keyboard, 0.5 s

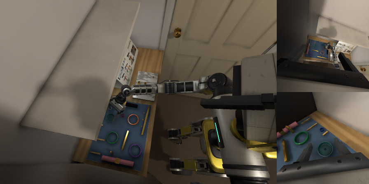R -200 831 270, -55 57 -61, -74 0 68, 72. L 98 206 26, -68 67 30, 26 -16 95, 110. Base. Camera 887, -1 88 48, 100 1 0

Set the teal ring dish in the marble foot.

R> f16 w1
